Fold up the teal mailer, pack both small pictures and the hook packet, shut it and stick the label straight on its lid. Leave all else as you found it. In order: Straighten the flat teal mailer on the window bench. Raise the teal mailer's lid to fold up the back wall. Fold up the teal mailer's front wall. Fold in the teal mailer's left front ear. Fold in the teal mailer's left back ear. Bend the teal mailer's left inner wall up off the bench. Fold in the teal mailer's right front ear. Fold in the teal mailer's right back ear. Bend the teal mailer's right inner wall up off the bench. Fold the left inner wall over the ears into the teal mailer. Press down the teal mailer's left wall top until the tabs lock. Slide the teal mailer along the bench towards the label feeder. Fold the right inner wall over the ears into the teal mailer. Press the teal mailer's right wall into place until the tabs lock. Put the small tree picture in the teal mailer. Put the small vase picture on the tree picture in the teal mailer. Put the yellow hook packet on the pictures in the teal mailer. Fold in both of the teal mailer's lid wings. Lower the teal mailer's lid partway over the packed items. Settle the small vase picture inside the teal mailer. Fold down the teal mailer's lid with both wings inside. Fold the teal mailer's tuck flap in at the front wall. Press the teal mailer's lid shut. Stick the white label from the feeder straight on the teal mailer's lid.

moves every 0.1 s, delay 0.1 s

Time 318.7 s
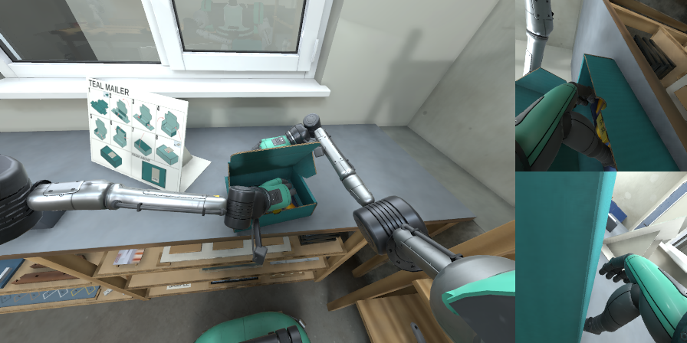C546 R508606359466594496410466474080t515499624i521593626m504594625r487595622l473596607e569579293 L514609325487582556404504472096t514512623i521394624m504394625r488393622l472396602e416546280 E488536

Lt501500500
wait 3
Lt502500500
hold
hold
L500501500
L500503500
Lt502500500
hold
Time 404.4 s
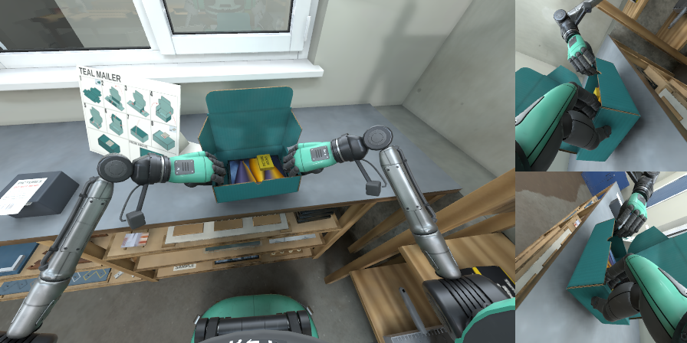C550 R530597333481591537402486484005t515534623i522553625m504555625r487557620l473555609e591592252 L473597323524587543405529493005t515466624i521446623m503447626r488444621l473445609e408594233 E496540

B532499499
B525499499
B516499499
hold
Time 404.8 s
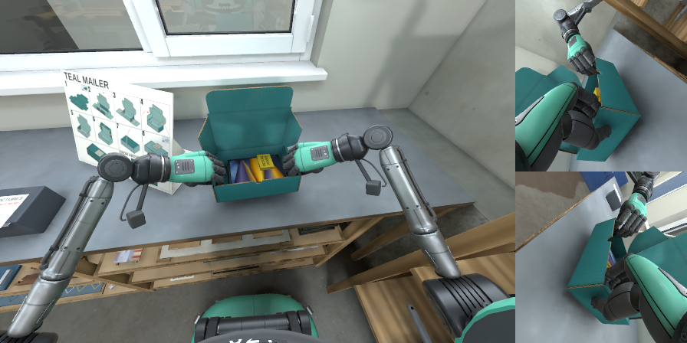C550 R530598333481591537402486484005t515534624i522553625m504555625r487557620l473555609e591592252 L473597323524588542405529493005t515467624i521446623m503447626r488444621l473445609e408594232 E496541

hold
hold
hold
hold
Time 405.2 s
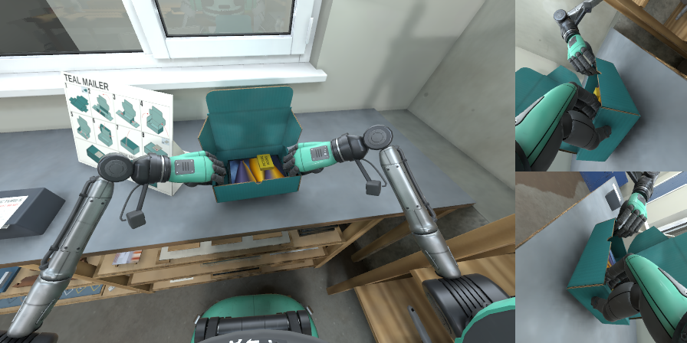C550 R530597333481591537402486484005t515534624i522553625m504555625r487557620l473555609e591592254 L473596323524587543405529493005t515467624i521446623m503447626r488444621l473445609e408594235 E496540

hold
hold
hold
R498503498 L502503499501500500500
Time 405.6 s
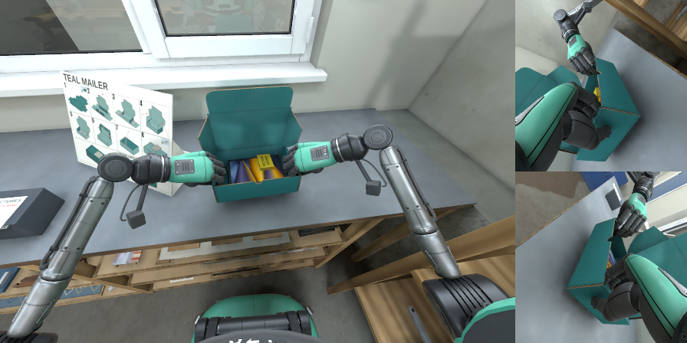C550 R530597333481591537402486484005t515534624i522553625m504555625r487557620l473555609e591592253 L473597323524587542405529493005t515467624i521446623m503447626r488444621l473445609e408594234 E496540

R499507498502500501500 L502507499502500500500
R499510498 L502510498502500500500
R499509497503499502500 L502509498503500500500
R499510497504499502500i499489496m500494498r501496498 L502509497504500501500
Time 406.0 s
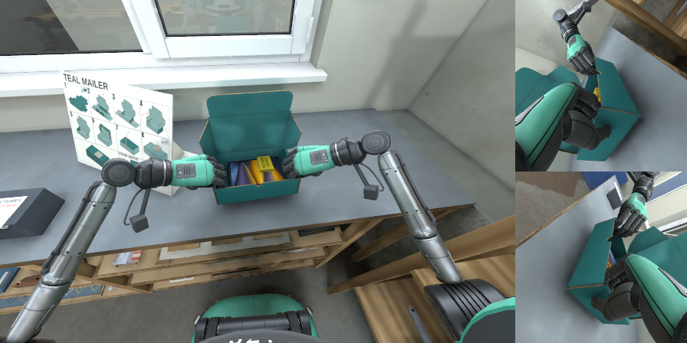C550 R530600333481590538402486484005t515534624i522553625m504555625r487557620l473555609e592593252 L473600322523587544404529494005t515466624i521446623m503447626r488444621l473445609e408595232 E496540

R499510496505500502500 L502510497505500501500i499506497r500504498
R500510496506500502500 L502510496506501501500
R500509496506500502500 L502509496506501500500
R500506497504500501500 L502505497504500500500
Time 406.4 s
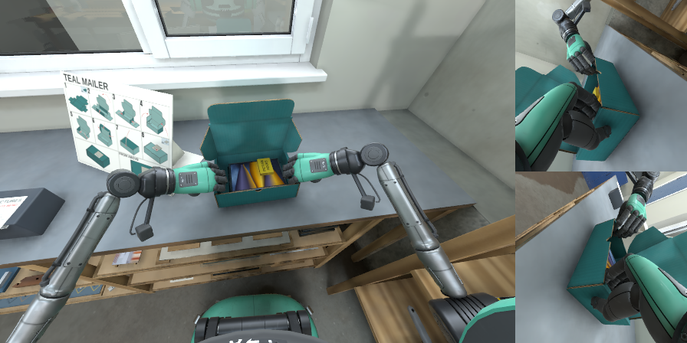C550 R530604332479587544403485483005t515534624i522553626m503555626r488557620l473555609e592594246 L473604322522584550404528496005t515466624i521446623m503447626r488444621l473445609e408595228 E496540

hold
hold
Rt502518494i498492497m501496498r500497499 L502500500500500501500t502483494i500505498m501507496r500503499
Rt501506498i499497499m500499499r500499500 Lt501494499i500502500m500503499r500501500
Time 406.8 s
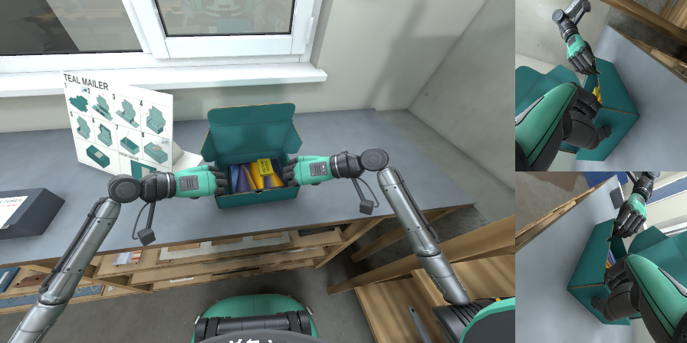C550 R530605331479586546403486483005t515534624i522553626m503555626r488557620l473555609e592595244 L473605321522583552404528496005t515466624i521446623m503446626r488444621l473445609e408595226 E496540

Rt500499500i500501500m500501500r500501500 Lt500501500i500499500m500499500r500499500l500499500
Rt500499500i501501500m500501500r500502500l500502500 Lt500501500i500499500m500499500r500499500l500498500
R499500500t500499500i501502500m500502500r500502500l500503500 Lt500501500i500498500m500498500r500498500l500497500
Rt500499500i500503500m500503500r500503500l500504500 Lt500501500i500497500m500497500r500497500l500497500
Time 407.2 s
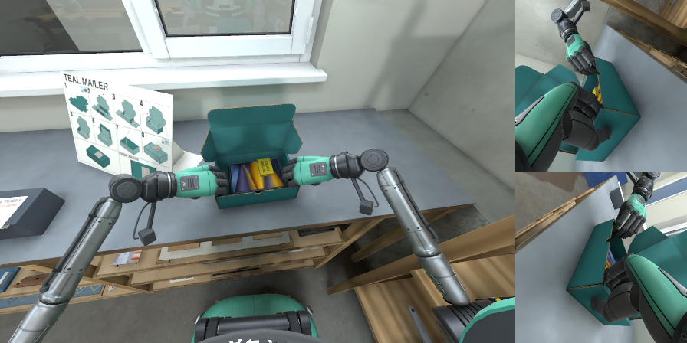C550 R530605331479586546403485483009t515531624i523554626m503556626r488558620l473556609e592595244 L473605321521583552404527496009t515469624i521445623m504445626r487443621l473443609e408595226 E496540

Rt500496500i500507500m500507500r500506500l500507500 Lt500504500i500493501m500493500r500492500l500493500
Rt500491500i499512500m500511500r500511501l499511501 Lt500506499i500490501m500488499r500491500l500491500
Rl500509501 Lt500505500i500492502
Rt500497500r500504501l500507500 Lt500501500m500494500r500496501l499493500
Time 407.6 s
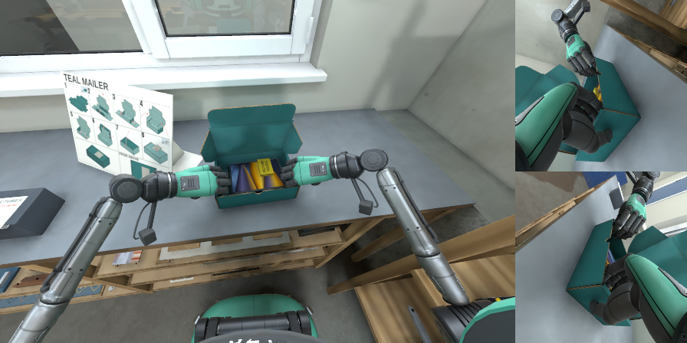C550 R529606331478586546403485483024t515525624i522563626m503565626r488567620l472565609e592595244 L474605321521583552404527496023t515474624i521436624m503436625r487435621l473435610e409595226 E496540

Rt500502500r500499501
Rt500504500m501500499
R500499500t499500500i499503499m501502499r500502500l500503500 L500499500499500500500t500502500i500497500m501498500r500497500l500497500
R501493500499500500500t500497500i499504499m500504499r500504500l500504500 L499493499497500500500t500504500i500495500m501497500r500496500l500496500
